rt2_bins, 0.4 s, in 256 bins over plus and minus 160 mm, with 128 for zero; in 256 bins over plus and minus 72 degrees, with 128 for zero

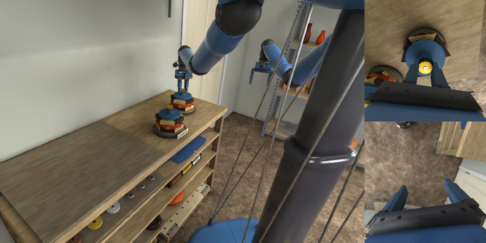R 636 -261 189, 0 0 -100, 46 89 0, 94. L 693 213 136, -1 0 -100, 27 -96 0, 32. Base. Camera -510 489 613, 85 -20 -49, -20 -98 5

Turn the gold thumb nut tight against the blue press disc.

0 128 128 128 128 128 128 0 128 128 128 128 128 129 140 128 128 128
